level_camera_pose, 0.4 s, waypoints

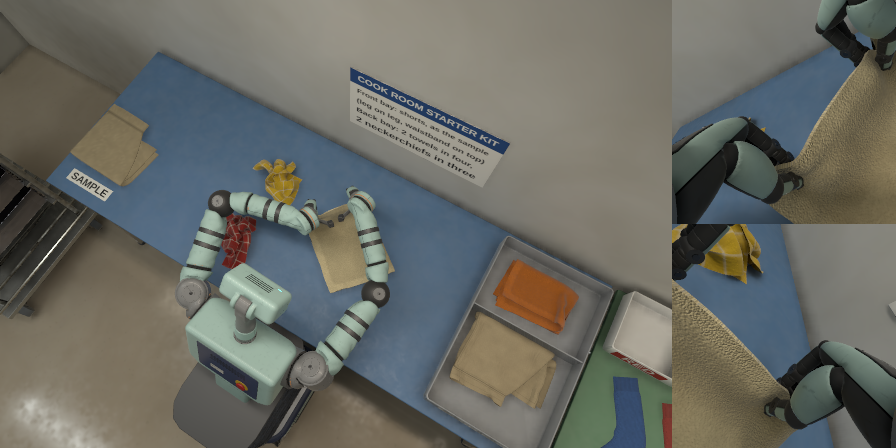R 29 1634 679, 11 99 -2, -28 5 96, 2, tips 11 25 104, 17 39 104, 3 42 107. L -115 1633 630, 8 100 -4, 10 -5 -99, 1, tips 13 -27 104, 18 -41 105, 2 -41 106. Base. Camera 1707, -2 94 34, 100 2 0
R507908420511599498472505596002t500500500i500500500m500500500 L471908407508600496510495401001t500500500i500500500m500500500 B500500500

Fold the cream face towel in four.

R511898411508600499471503596000t506537482i497478487m503485491 L475897398506600497511497401000t505465482i496524485m503515491
